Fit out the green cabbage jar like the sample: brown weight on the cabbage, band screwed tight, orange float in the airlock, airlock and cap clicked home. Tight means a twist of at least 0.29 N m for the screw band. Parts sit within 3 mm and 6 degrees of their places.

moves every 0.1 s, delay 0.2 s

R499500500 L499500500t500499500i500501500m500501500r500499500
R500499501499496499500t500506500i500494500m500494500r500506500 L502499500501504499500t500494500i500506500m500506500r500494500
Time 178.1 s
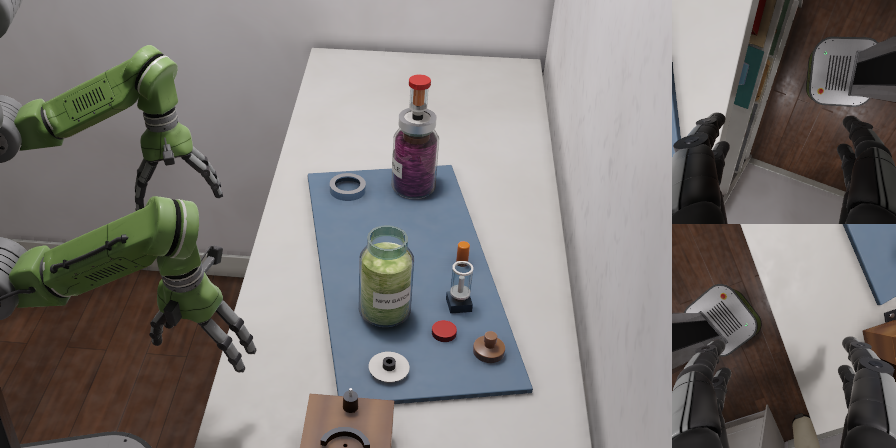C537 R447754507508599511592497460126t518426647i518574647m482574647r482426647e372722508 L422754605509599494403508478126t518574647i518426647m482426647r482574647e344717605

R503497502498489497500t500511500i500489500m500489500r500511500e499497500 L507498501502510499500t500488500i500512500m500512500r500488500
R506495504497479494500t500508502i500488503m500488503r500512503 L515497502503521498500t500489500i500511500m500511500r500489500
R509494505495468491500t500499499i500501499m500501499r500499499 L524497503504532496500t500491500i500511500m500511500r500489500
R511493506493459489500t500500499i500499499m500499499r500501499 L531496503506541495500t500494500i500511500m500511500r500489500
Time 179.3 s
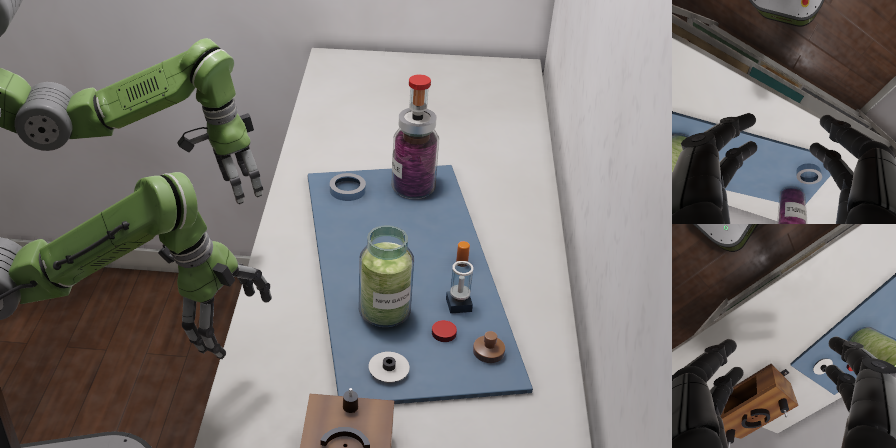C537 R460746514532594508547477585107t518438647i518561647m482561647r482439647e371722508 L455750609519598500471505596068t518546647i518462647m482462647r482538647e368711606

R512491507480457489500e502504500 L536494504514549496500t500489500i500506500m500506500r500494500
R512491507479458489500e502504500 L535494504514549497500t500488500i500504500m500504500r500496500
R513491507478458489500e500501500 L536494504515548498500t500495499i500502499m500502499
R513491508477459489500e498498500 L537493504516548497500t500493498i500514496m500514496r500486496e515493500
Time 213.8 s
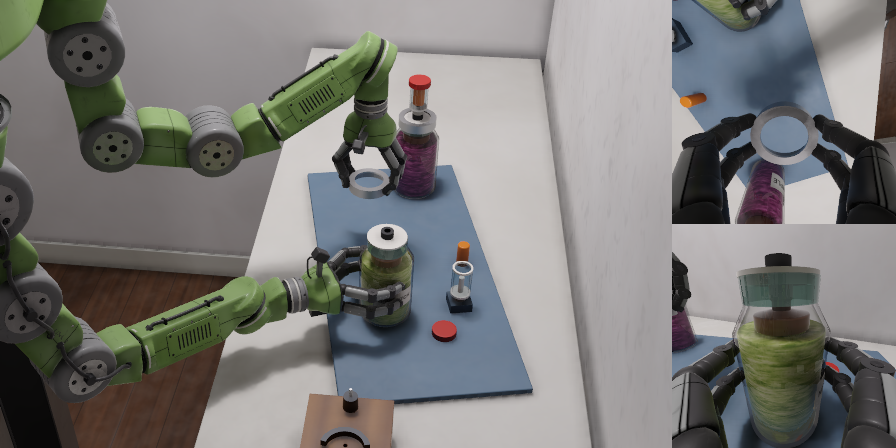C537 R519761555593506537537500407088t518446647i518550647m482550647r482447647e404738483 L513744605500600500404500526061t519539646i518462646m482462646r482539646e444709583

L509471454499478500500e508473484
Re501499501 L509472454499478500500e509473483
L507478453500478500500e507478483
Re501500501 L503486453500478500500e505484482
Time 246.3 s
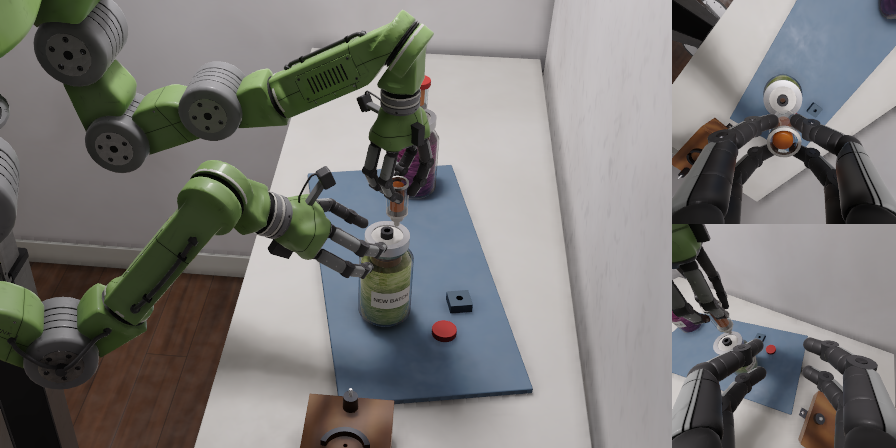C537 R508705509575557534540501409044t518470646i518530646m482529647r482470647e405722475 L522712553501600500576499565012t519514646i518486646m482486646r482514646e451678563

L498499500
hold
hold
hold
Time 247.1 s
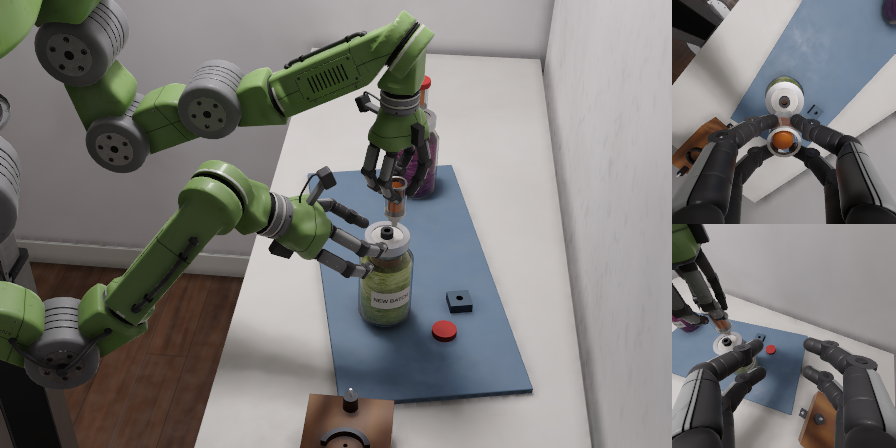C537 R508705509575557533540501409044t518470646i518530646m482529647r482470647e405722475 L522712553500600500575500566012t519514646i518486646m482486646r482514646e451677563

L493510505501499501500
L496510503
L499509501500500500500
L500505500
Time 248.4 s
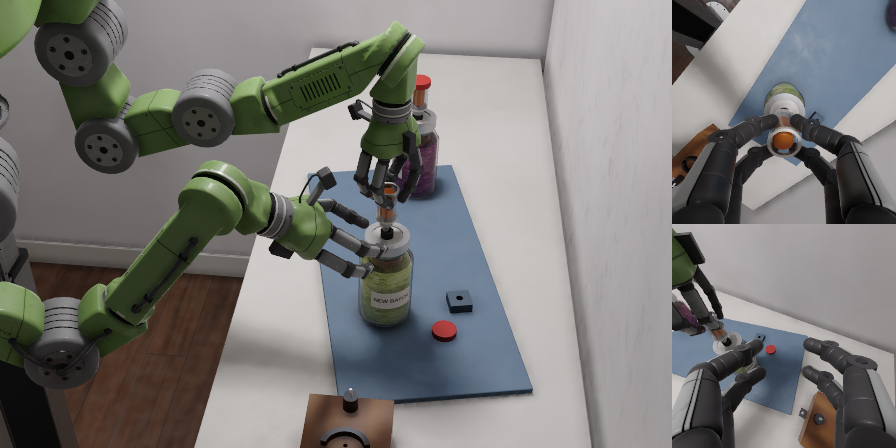C537 R508706509575557534540501408044t518470646i518530646m482529647r482470647e406722475 L519717556500600500575500566012t519514646i518486646m482486646r482514646e448682564

Li501514494m501515494r501485494
L498501501i501514494m501515494r501485494
L497501500i501514494m501515494r501485494
Li502514494m502515494r502485494
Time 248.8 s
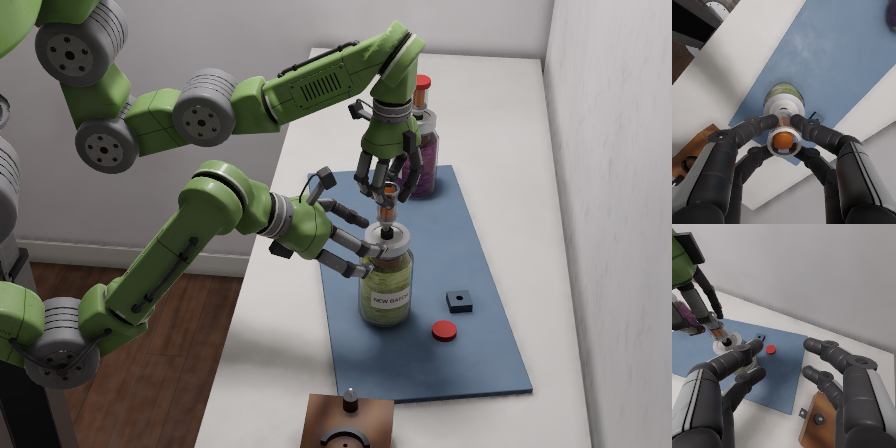C537 R508705509575557533540501408044t518470646i518530646m482529647r482470647e406722475 L519717557500600500575500566012t519514646i518486646m482486646r482514646e448682565

L498501499i502514494m502515494r502485494
L498501498i502514494m502515494r502485494
Li502514494m502515494r502485494
L499501498i502514494m502515494r502485494
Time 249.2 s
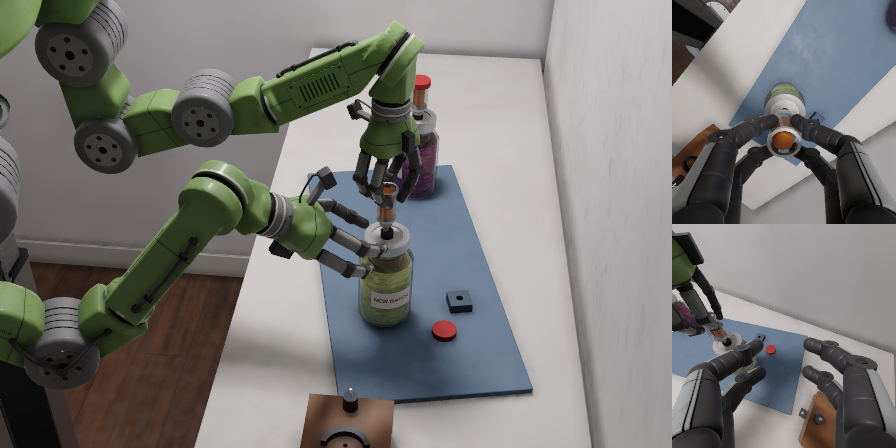C537 R508705509575557533540501409044t518470646i518530646m482529647r482470647e406722475 L519717556500600500575500566012t519514646i518486646m482486646r482514646e447682565

L500501499i502514495m502515494r502485495
L501501500i502514495m502515494r502485494
Li502514495m502515494r502485494
L500501501i502514495m502515494r502485494
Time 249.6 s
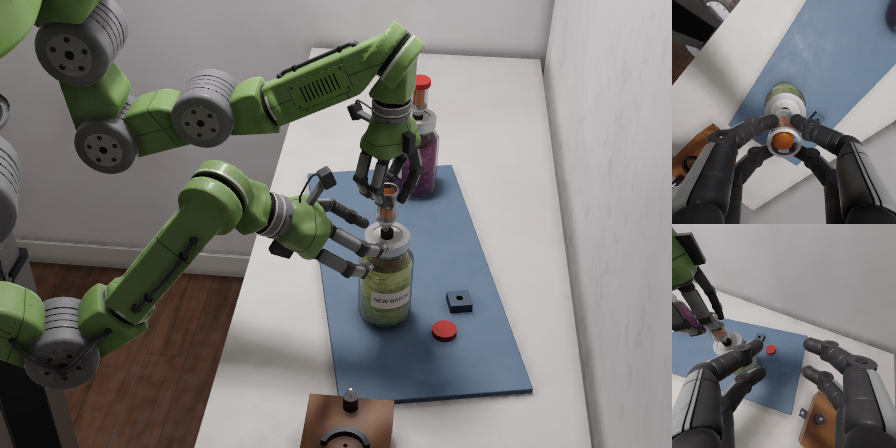C537 R508705509575557533540500409044t518470646i518530646m482529647r482470647e406722475 L519717556500600500575500566012t519514646i518486646m482486646r482514646e447682564

L499501502i502514495m502515494r502485494
L498501502t498490496i502514494m502515494r502485494
Li502514494m502515494r502485494
L497501501i502514495m502515494r502485494
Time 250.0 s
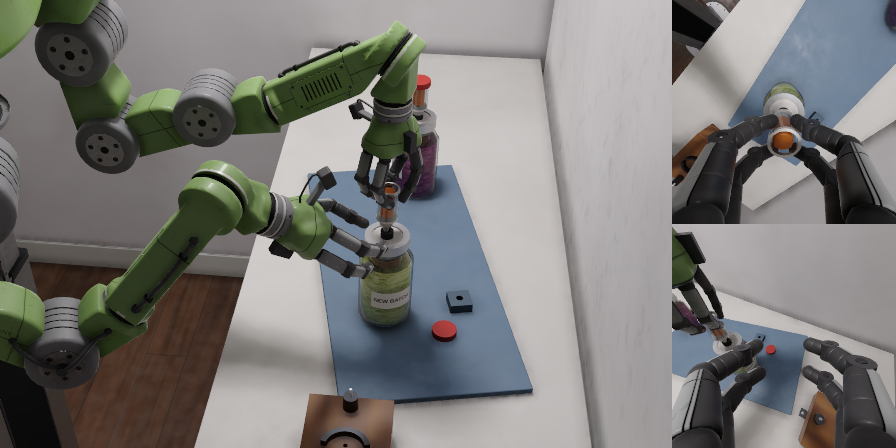C537 R508705509575557534540501409044t518470646i518530646m482529647r482470647e406722475 L519717557499600500575500566012t519514646i518486646m482486646r482514646e448682564

L496501500i502514495m502515494r502485494
L496501499i502514495m502515494r502485494
L497501498i502514494m502515494r502485494
L499502499i502514494m502515494r502485494
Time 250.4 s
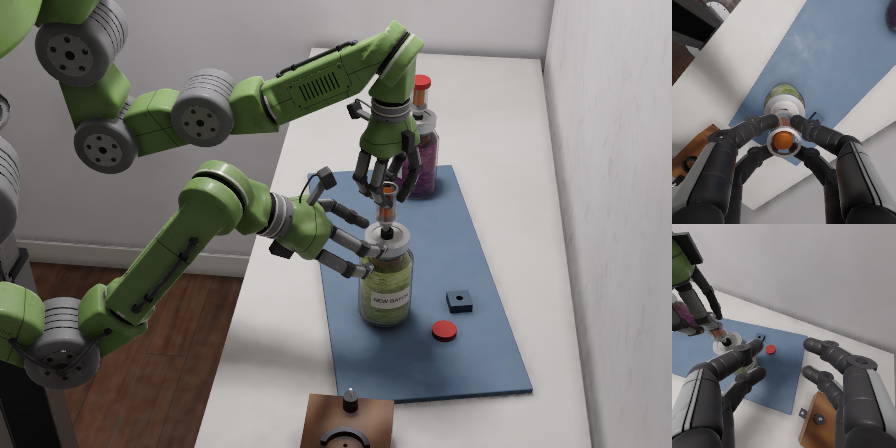C537 R508705509575557534540501408044t518470646i518530646m482529647r482470647e406722475 L519717557500600500575500566012t518514646i518486646m482486646r482514646e447682565

L501503500i502514494m502515494r502486494
L501504500i502514494m502515494r502486494
Li502514495m502515494r502486494
Li502514495m502515494r502486494
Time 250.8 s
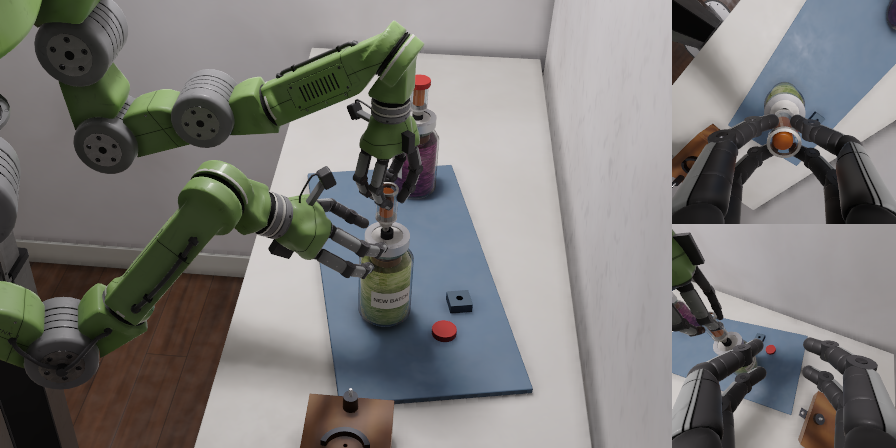C537 R508705509575557533540501409044t518470646i518530646m482529647r482470647e406722475 L519717557500600500575500566012t518514646i518486646m482486646r482514646e447682564

Li502513495m502515494r502486494
L499504500i502514495m502515494r502486494
Li502514495m502515494r502486495
Li502514495m502515494r502486495
L498502500i502514495m502515494r502486495
L499501500i502514495m502515494r502485494
L500501500i502514495m502515494r502485494
L500501500i502514495m502515494r502485494
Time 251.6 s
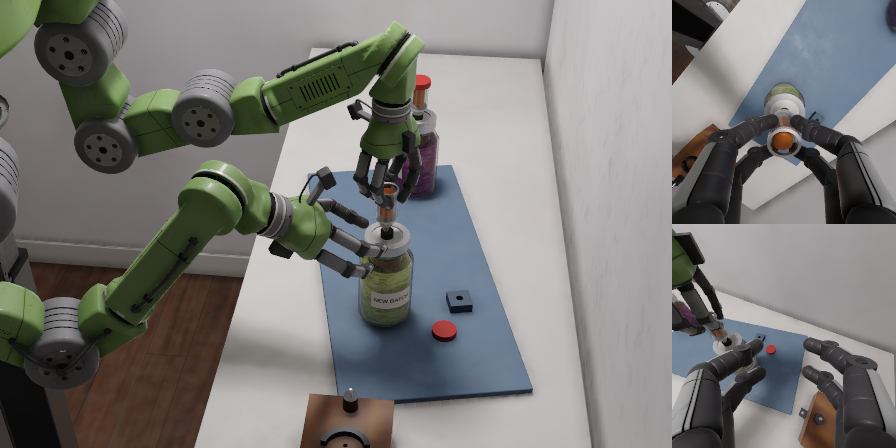C537 R508705509575557534540501409044t518470646i518530646m482529647r482470647e406722475 L519717556500600500575500566012t518514646i518486646m482486646r482514646e448682564

L499501501i502514495m502515494r502485494
L498501502i502514495m502515494r502485494
L497501501i502514495m502515494r502485494
L497501500i502514495m502515494r502485494
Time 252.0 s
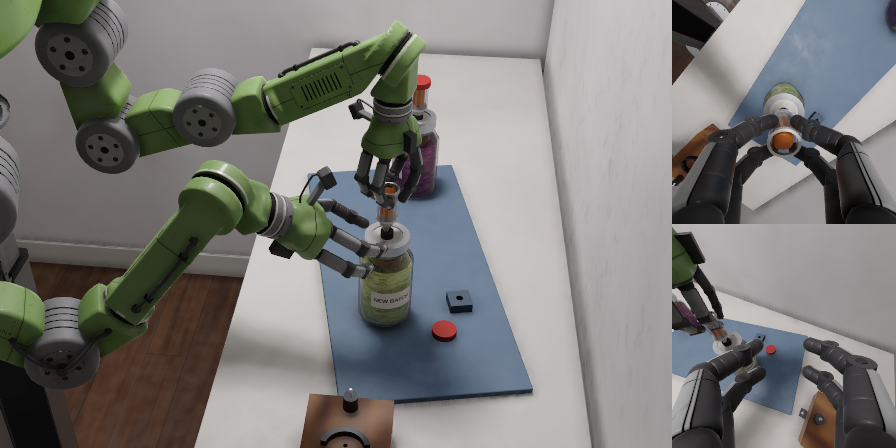C537 R508705509575557533540501408044t518470646i518530646m482529647r482470647e406722475 L519717557499600500575500566012t518514646i518486646m482486646r482514646e448682564

L497501499i502514495m502515494r502485494
L497501499i502514495m502515494r502485494
L498501498i502514494m502515494r502485494
L499501497i502514494m502515494r502485494
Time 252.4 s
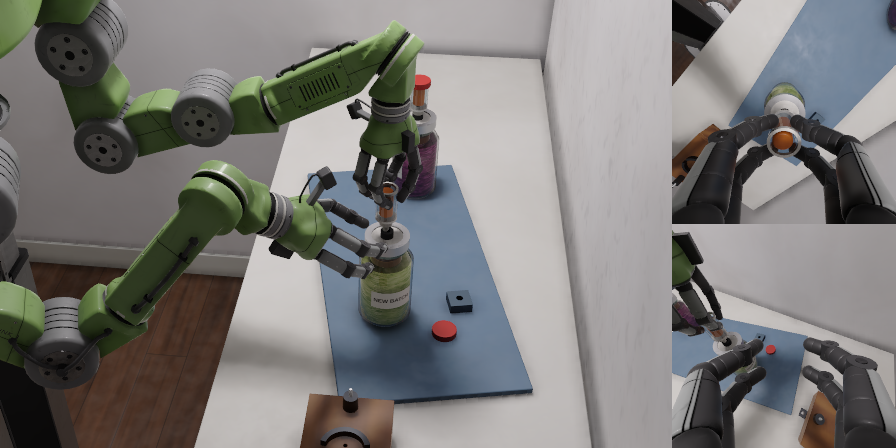C537 R508705509575557534540501409044t518470646i518530646m482529647r482470647e406722475 L519717557500600500575500566012t518514646i518486646m482486646r482514646e447682565

L500501497i502514494m502515494r502485494
L501501498i502514495m502515494r502485494
L501501500i502514495m502516494r502485494
L501501501i502514495m502516494r502485494
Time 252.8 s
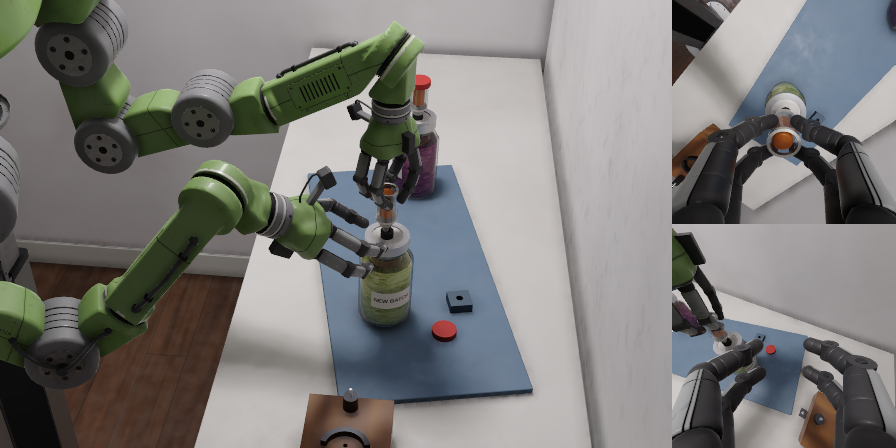C537 R508705509575557533540500409044t518470646i518530646m482529647r482470647e406722475 L519717556500600500575500566012t518514646i518486646m482486646r482514646e447682564

L501501502i502514494m502516493r502485494
L500501503i502514494m502516493r502485494
L498501503i502514495m502516494r502485494
L496500502t499489496i502513495m502515494r502485494
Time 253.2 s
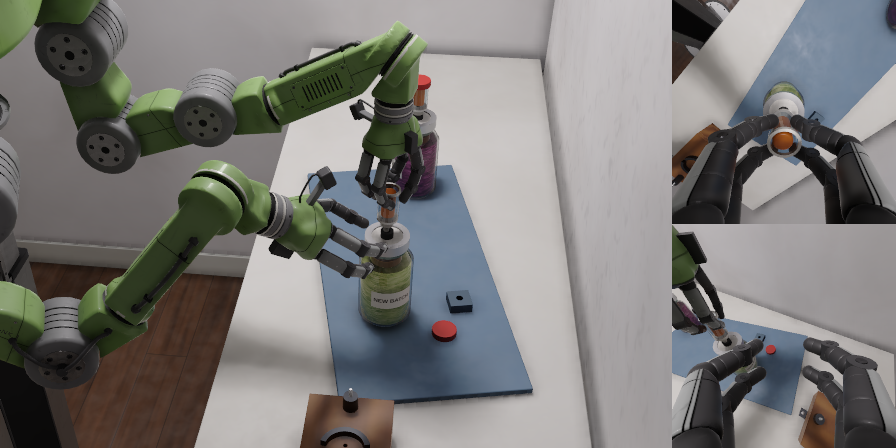C537 R508705509575557533540501408044t518470646i518530646m482529647r482470647e406722475 L520717557499600500575500566012t518514646i518486646m482486646r482514646e448682564

L495500501i502513495m502515494r502485494
L495501500i502513495m502515494r502485494
L496501498i502513495m502515494r502485494
L497501497i502513495m502515494r502485494
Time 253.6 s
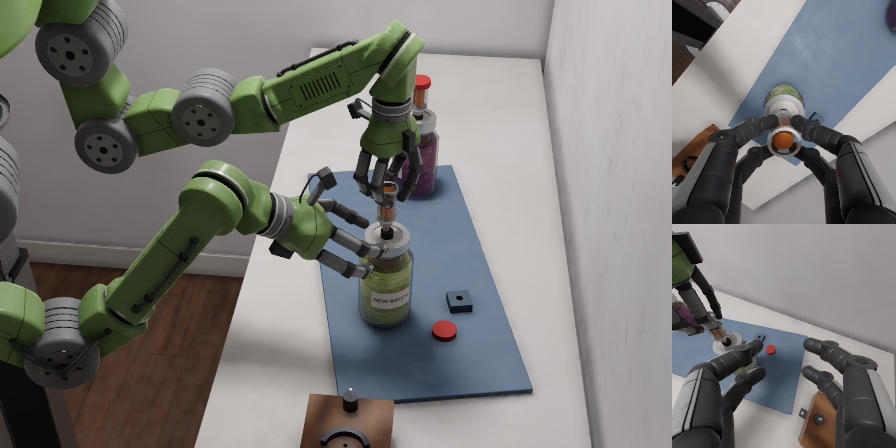C537 R508705509575557534540501408044t518470646i518530646m482529647r482470647e406722475 L519717557500600500575500566012t518514646i518486646m482486646r482514646e447682565

L499502498i502514494m502515493r502486494
L501503500i502514494m502515493r502486494
L501504500i502514494m501515493r501486494
L500504500i501513494m501515494r501486494
